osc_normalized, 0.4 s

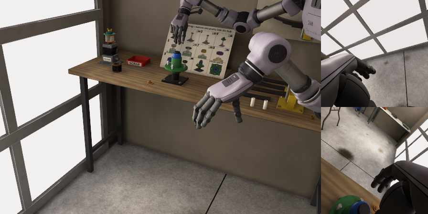R 530 -506 234, 0 0 -100, 53 85 0, 63, tips 15 8 124, 24 86 125, 5 86 125, -11 41 65, -27 38 59. L 593 424 255, 0 0 -100, -100 0 0, 96, tips 15 12 123, 26 -105 124, 5 -106 125, -16 -106 122, -40 -102 103. Base. Camera 845 1126 644, -12 -89 -44, -99 11 4

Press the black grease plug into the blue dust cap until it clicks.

[0.008, 0.307, 0.224, 0.000, 0.000, 0.000, -0.45, 0.000, 0.000, 0.000, 0.000, 0.000, 0.000, 0.000, 0.000, 0.000, 0.000, 0.000, 0.000, 0.000, 0.000, 0.000, 0.000, 0.000, 0.000, 0.000, 0.000, 0.000, -1.00, 0.000, 0.000, 0.000, 0.000, 0.000, 0.000, 0.000, 0.000, 0.000, 0.000, 0.000, 0.000, 0.000, 0.000, 0.000, 0.000, 0.000, 0.000]
